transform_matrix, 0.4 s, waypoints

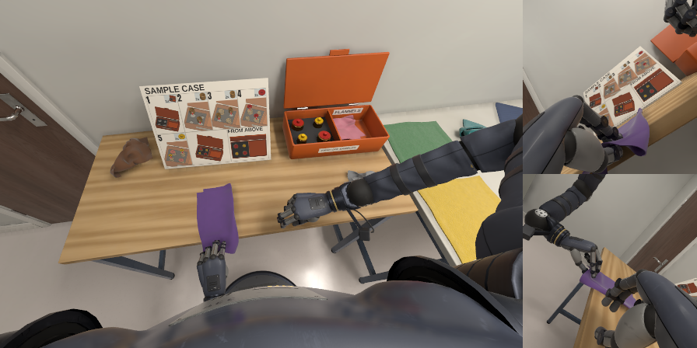R 305 -122 923, 1 44 -90, 0 90 44, 28, tips 15 25 124, 24 68 125, 7 68 126, -10 40 66, -22 39 59. L 281 96 861, 82 0 -57, -57 0 -82, 1, tips 15 -35 125, 25 -50 126, 6 -52 126, -10 -40 66, -22 -39 59. Base. Head -8 58. Camera 118 -10 1525, 52 -7 -85, -14 -99 0
right matrix: -1.000 0.002 0.008 0.305 0.005 0.898 0.439 -0.122 -0.006 0.439 -0.898 0.923; gripper: 0.028; thumb: 0.015 0.025 0.124; index: 0.024 0.068 0.125; middle: 0.007 0.068 0.126; ring: -0.010 0.040 0.066; little: -0.022 0.039 0.059
left matrix: -0.003 -0.571 0.821 0.281 -1.000 -0.001 -0.004 0.096 0.003 -0.821 -0.571 0.861; gripper: 0.001; thumb: 0.015 -0.035 0.125; index: 0.025 -0.050 0.126; middle: 0.006 -0.052 0.126; ring: -0.010 -0.040 0.066; little: -0.022 -0.039 0.059
base: 0.000 0.000 0.000
head: -0.139 1.013

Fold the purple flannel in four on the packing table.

right matrix: -1.000 0.002 0.008 0.305 0.005 0.898 0.439 -0.121 -0.006 0.439 -0.898 0.923; gripper: 0.029; little: -0.021 0.039 0.060
left matrix: -0.003 -0.571 0.821 0.281 -1.000 -0.001 -0.004 0.096 0.003 -0.821 -0.571 0.859; gripper: 0.000; thumb: 0.018 -0.067 0.112; index: 0.019 -0.035 0.119; middle: 0.005 -0.036 0.118; ring: -0.010 -0.041 0.063; little: -0.021 -0.039 0.057
